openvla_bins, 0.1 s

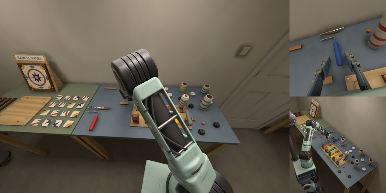R -101 -13 861, 3 4 100, 100 4 -4, 52. Base. Camera 675, 0 -70 -72

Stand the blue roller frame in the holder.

128 134 134 128 128 128 87 128 128 128
